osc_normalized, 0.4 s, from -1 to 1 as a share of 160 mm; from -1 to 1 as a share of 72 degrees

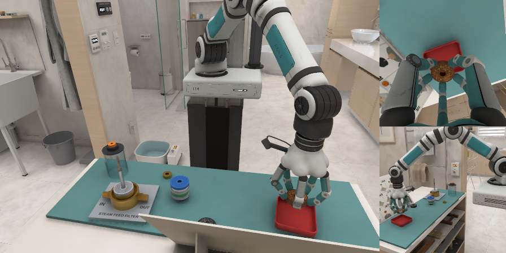R 613 300 102, 0 0 -100, -13 99 0, 48, tips 0 -32 146, 30 -10 146, 19 26 146, -19 25 146, -30 -10 146. Base. Camera 1131 152 553, -86 -21 -46, -22 98 -4

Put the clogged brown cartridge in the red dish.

[-0.006, 0.015, -0.071, -0.001, 0.001, -0.063, 0.58, 0.000, 0.000, 0.000, 0.000, 0.000, 0.000, 0.000, 0.000, 0.000, 0.000, 0.000, 0.000, 0.000, 0.000, 0.000, 0.000, 0.000, 0.000]
